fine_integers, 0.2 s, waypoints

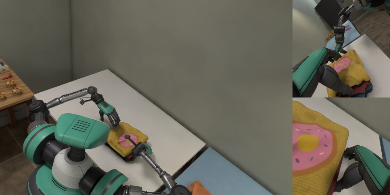R 501 -120 25, 3 18 -98, 99 -13 0, 93, tips 15 -8 124, 21 100 126, 4 101 125, -12 102 122, -28 101 104. L 459 110 168, -2 -34 -94, 7 94 -34, 93, tips 15 7 124, 21 -101 125, 4 -101 125, -12 -101 122, -28 -100 105. Base. Camera -355 -477 1197, 71 33 -61, 54 -82 18
50068,-12028,2508,-22732,-19867,-2088,9342,1470,-800,12406,2123,10004,12564,394,10080,12479,-1232,10181,12165,-2764,10058,10388,45915,11008,16829,-1223,-30806,5442,9336,1496,737,12421,2093,-10114,12530,416,-10084,12536,-1244,-10139,12162,-2808,-10026,10456,0,0,0

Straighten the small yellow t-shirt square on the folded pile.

49922,-12720,2508,-22697,-19869,-2139,9385,1538,-750,12359,2133,10103,12502,458,10171,12509,-1199,10130,12193,-2827,10022,10462,45747,10899,16829,-1221,-30802,5442,9349,1497,706,12428,2101,-10176,12562,361,-10146,12562,-1200,-10160,12137,-2841,-10137,10435,36,9,4
